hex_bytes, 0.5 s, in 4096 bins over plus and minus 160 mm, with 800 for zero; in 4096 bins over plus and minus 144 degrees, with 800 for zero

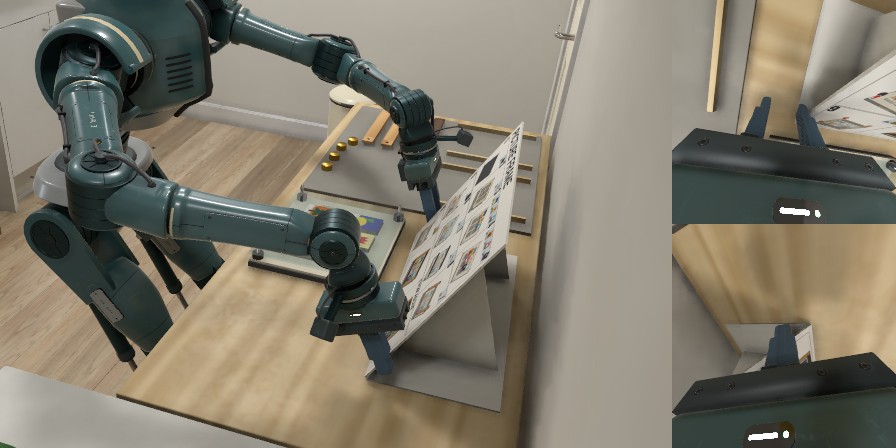R 112 657 750, 39 92 -4, -89 38 26, 0. L 235 659 1191, 32 94 -13, -28 -4 -96, 36. Base. Camera 1504, 4 51 86, 100 -7 0

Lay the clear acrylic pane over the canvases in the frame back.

61283A81480281382BFF98F560B83D7F37FE824A82800800800
